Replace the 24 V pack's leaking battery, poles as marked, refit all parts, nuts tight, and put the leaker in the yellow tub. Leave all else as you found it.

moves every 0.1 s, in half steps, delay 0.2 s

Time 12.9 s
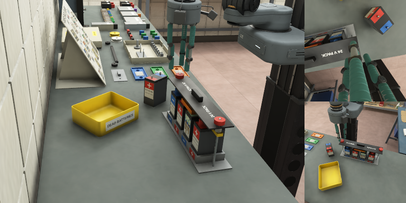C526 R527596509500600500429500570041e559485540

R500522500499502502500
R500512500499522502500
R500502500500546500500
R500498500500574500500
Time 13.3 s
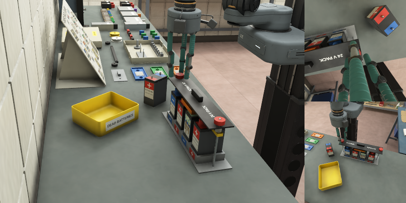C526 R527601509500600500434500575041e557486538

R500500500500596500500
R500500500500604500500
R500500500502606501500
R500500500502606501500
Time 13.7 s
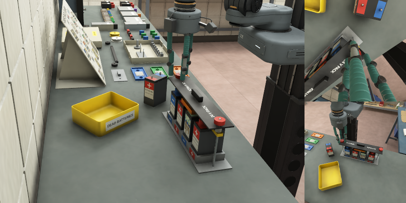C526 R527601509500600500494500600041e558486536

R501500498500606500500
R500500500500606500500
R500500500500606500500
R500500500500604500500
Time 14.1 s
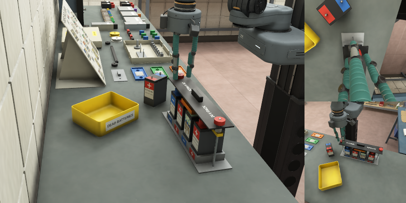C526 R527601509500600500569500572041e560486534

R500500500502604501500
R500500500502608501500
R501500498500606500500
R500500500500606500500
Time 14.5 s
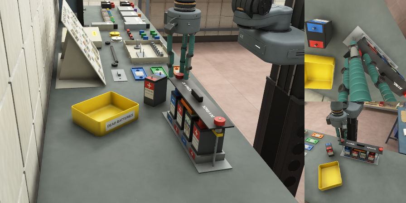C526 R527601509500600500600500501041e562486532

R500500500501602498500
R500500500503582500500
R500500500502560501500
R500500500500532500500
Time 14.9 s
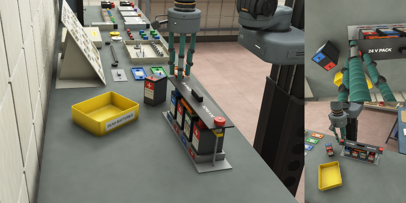C526 R527601509500600500574500433041e563486530

R500500500500510500500
hold
R500500500500498500478
hold
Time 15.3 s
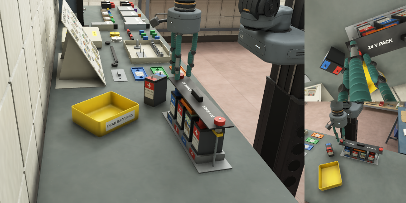C526 R527601509500600500564500423041e564487529

hold
hold
hold
hold
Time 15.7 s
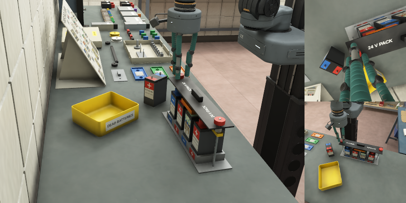C526 R527601509500600500564500423026e564487530

hold
R499500502500500500493
hold
hold
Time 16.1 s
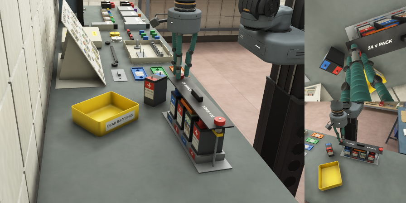C526 R527601509500600500564500423025e564487530

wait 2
R499500502500478500500
R499500502500452500500
R499500502500424500500
R499500502500404500500
R499500502500396500500
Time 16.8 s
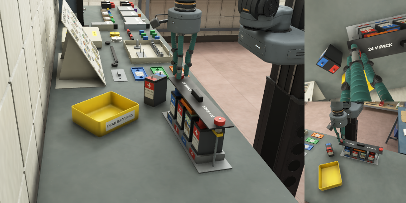C526 R527601509500600500581500441025e563486530

R497500500500392500500
R497500500500390500500
R498500499500392500500
R498500499498394499500
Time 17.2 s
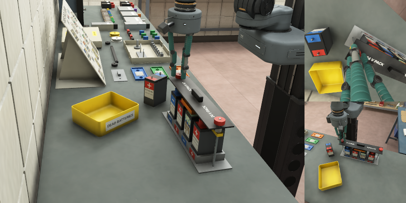C526 R527601509500600500599500516025e562486532

R498500499498394499500
R498500499500394500500
R500500500500392500500
R500500500498392499500
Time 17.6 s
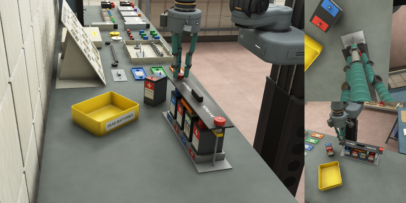C526 R527601509500600500557500582025e560486534

R500500500498394499500
R500500500500394500500
R500500500500392500500
R500500500500392500500
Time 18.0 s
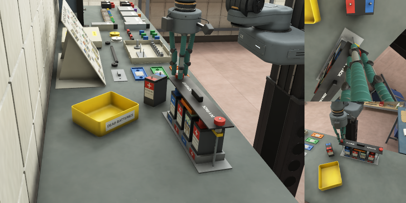C526 R527601509500600500479500598025e559486536

R500500500500392500500
R500500500500394500500
R500500500500394500500
R500500500500396500500
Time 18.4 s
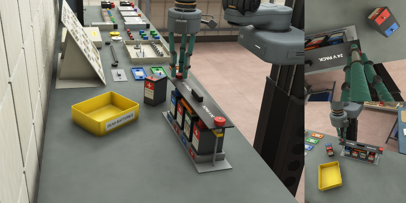C526 R527601509500600500414500552025e557486539

R499500502500394500500
R499500502500392500500
R499500502501392498500
R499502502501394498500
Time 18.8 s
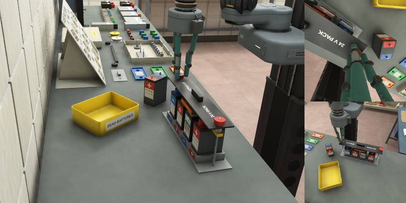C526 R527601508499600500403499474025e556487541

R499502502500396500500
R499502502500394500500
R499502502500396500500
R499502502500416500500
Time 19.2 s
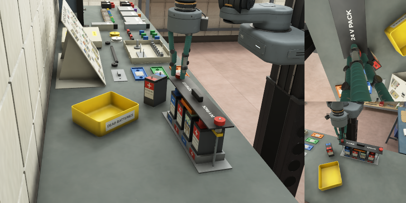C526 R527601508500600500452500412025e555488542

R499502502500440500500
R499502502500468500500
hold
hold
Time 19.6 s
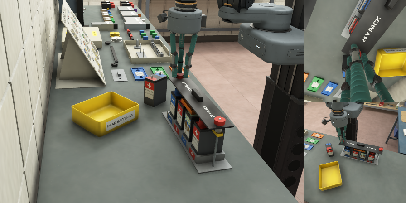C526 R527601508500600500506500400025e555488543

R499502502500522500510
R499502502500548500500
R499502502500574500500
R497500500500594500500
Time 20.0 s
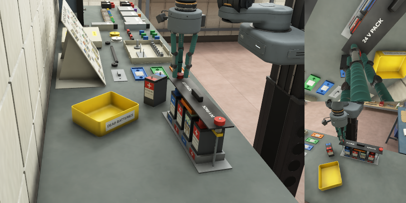C526 R527601508500600500497500400027e555488543

R498500499500602500500
R501500498500602500500
R500500500500602500500
R500500500500602500500
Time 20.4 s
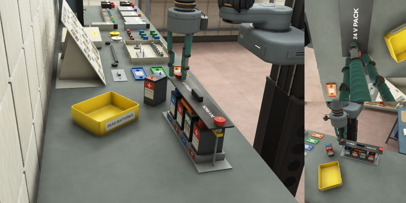C526 R527601509500600500433500426035e555487541

R500500500500604500500
R500500500500604500500
R502500501500604500500
R502500501500604500500
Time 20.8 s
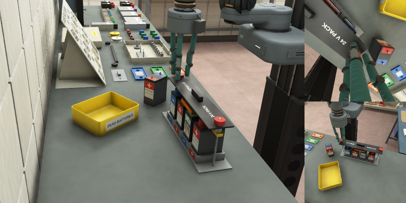C526 R527601509500600500400500494035e556487540

R500500500500602500500
R500500497500602500500
R501500498502602501500
R500500500502602501500
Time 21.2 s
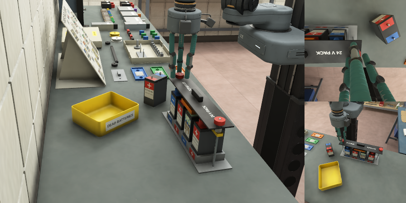C526 R527601509500600500425500566035e557486538

R500500500500602500500
R500500500500604500500
R500500500500604500500
R500498500500602500500
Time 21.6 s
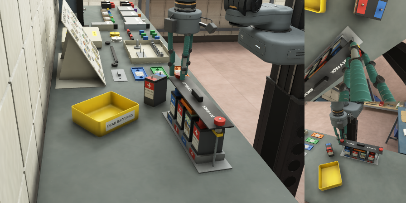C526 R527601509500600500494500600035e558486536

R500498500500604500500
R500500500502602501500
R500502500502602501500
R500500500500602500500
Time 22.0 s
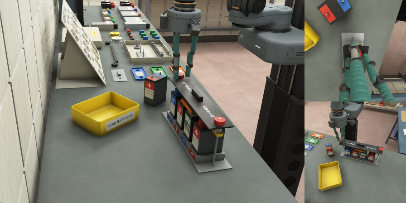C526 R527601509500600500566500575035e560486534

R500500500500602500500
R500500500500604500500
R500500500502604501500
R500500500502598501500
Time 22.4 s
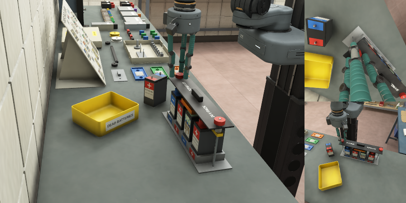C526 R527601509500600499600500507035e562486532

R500500500500580500500
R500500500500556500484
R500500500500508500500
R500500500500462500500
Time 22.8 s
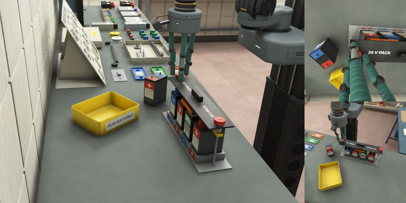C526 R527601509500600499582500443035e563486531

R500500500500424500500
R500500500500400500500
R500500500500390500500
R500500500500390500493
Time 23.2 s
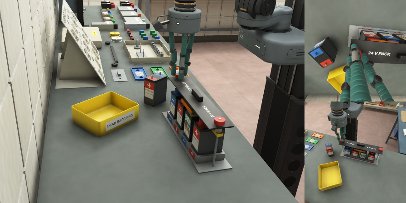C526 R527601509500600500597500476026e562486532

R500500500500390500504
R500500500500388500500
R500500500500390500500
R500500500500392500500
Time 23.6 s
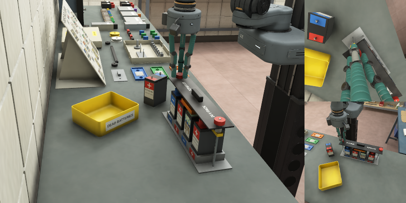C526 R527601509500600500583500556025e560486534

R500500500500392500500
R500500500500390500500
R499500502500388500500
R499500502500390500500
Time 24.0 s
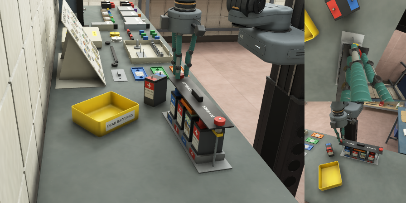C526 R527601508500600500515500599025e559486536

R499500502500390500500
R499500502500392500500
R499500502500392500500
R499500502500390500500
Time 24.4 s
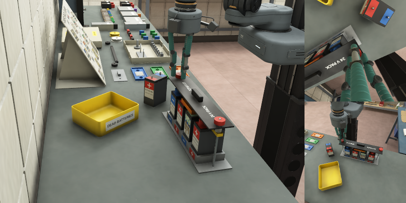C526 R527601508500600500436500577025e558486538

R499500502500388500500
R499500502500390500500
R499500502501390498500
R497502500501390498500
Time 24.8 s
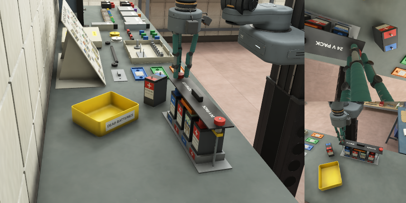C526 R527601509499600500400499504025e557487540

R497502500500390500500
R497502500500390500500
R497502500500390500500
R497502500500390500500
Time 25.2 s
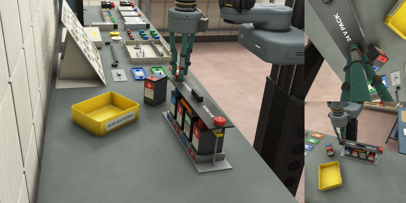C526 R527601509500600500430500429025e555487542

R497502500500390500500
R497502500500396500500
R498502499500414500500
R498502499500436500500
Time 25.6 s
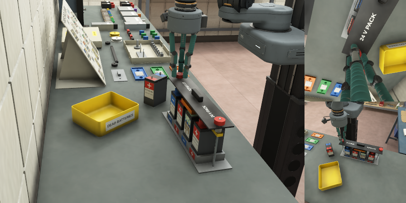C526 R527601509500600500505500400025e555488543

R498502499500466500500
hold
hold
R498502499500524500510
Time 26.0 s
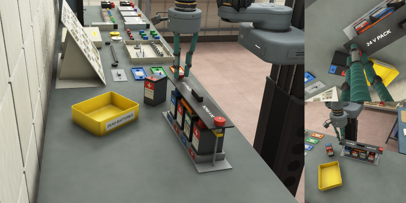C526 R527601509500600500543500410025e555488544

R498502499500550500509
R498502499500578500500
R500500500500600500500
R502498501500608500500
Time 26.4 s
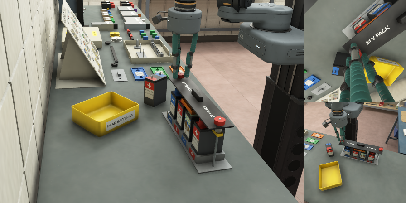C526 R527601509500600500519500402034e555488543

R502500501500610500500
R500500500500608500500
R498500499500610500500
R500500500500610500500
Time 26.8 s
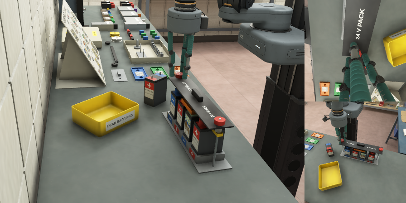C526 R527601509500600500441500419034e555487542

R500500500500608500500
R500500500500610500500
R500500500500610500500
R500500500500608500500
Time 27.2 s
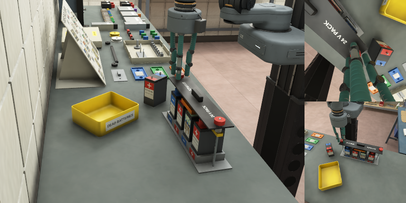C526 R527601509500600500401500489034e556487541

R500500500500608500500
R500500500500610500500
R501500498501610498500
R501500498501608498500
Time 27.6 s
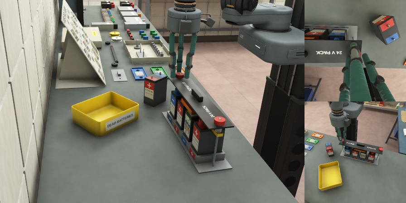C526 R527601509500600500425500566034e557486539

R500500500502608501500
R502500501502610501500
R500500500500610500500
R500500500500610500500
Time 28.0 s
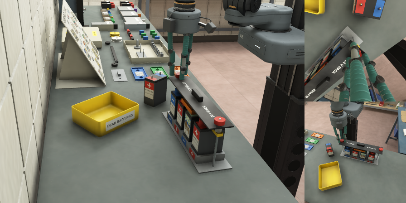C526 R527601509500600500499500600034e558486536

R500500500502608501500
R500500500502608501500
R500500500502610501500
R500500500502610501500
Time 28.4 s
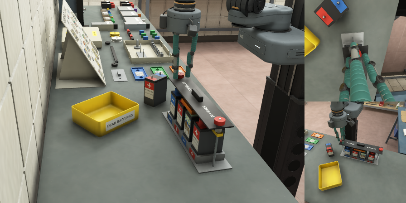C526 R527601509500600500573500568034e560486534

R500500500500608500500
R500500500500610500500
R500500500502604501500
R500500500502586501500
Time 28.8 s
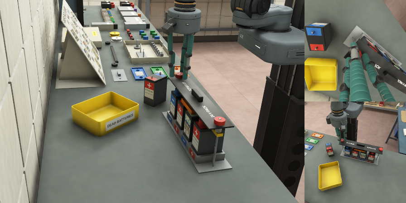C526 R527601509500600499600500491034e562486532

R500500500500558500485
R500500500500510500500
R500500500500462500500
R500500500500424500500
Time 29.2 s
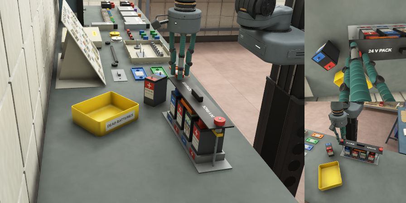C526 R527601509500600500581500441030e563486531

R498500499500402500500
R498500499500392500493
R498500499500388500500
R498500499500390500500
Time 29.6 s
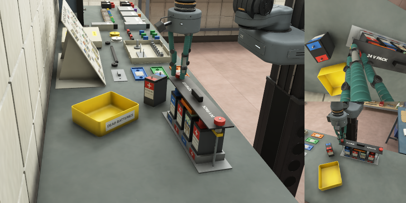C526 R527601509500600500600500497025e561486533

R500500500500390500500
R500500500500390500500
R500500500498390499500
R500500500498392499500
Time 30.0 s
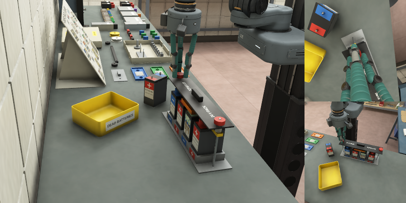C526 R527601509500600501569500573025e560486535

R500500500498390499500
R500500500498390499500
R500500500498390499500
R500500500498390499500
